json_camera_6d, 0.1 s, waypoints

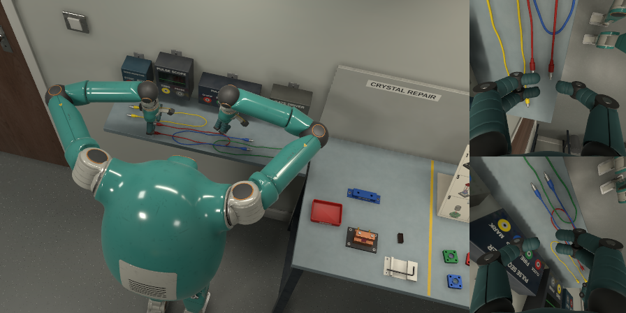R -19 -124 1849, 0 28 96, -63 74 -22, 22, tips 0 -20 130, 12 19 130, -12 19 130. L -302 -121 1922, -5 40 91, -17 90 -41, 22, tips 0 20 129, 12 -19 131, -12 -19 131. Base. Camera 1650, 6 -53 -85
{"right": {"position": [-0.019, -0.124, 1.849], "rotation": [0.776, 0.606, -0.175, -0.631, 0.744, -0.220], "gripper": 0.022, "thumb": [0.000, -0.020, 0.130], "index": [0.012, 0.019, 0.130], "middle": [-0.012, 0.019, 0.130]}, "left": {"position": [-0.302, -0.121, 1.922], "rotation": [0.984, 0.177, -0.023, -0.171, 0.898, -0.406], "gripper": 0.022, "thumb": [0.000, 0.020, 0.129], "index": [0.012, -0.019, 0.131], "middle": [-0.012, -0.019, 0.131]}, "base": [0.000, 0.000, 0.000]}

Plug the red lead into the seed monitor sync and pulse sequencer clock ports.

{"right": {"position": [-0.041, -0.133, 1.854], "rotation": [0.833, 0.533, -0.151, -0.553, 0.801, -0.227], "gripper": 0.022, "thumb": [0.000, -0.020, 0.130], "index": [0.012, 0.019, 0.131], "middle": [-0.012, 0.019, 0.131]}, "left": {"position": [-0.301, -0.107, 1.947], "rotation": [0.988, 0.156, -0.019, -0.150, 0.900, -0.409], "gripper": 0.021, "thumb": [0.000, 0.020, 0.130], "index": [0.012, -0.019, 0.131], "middle": [-0.012, -0.019, 0.131]}, "base": [0.000, 0.000, -0.001]}
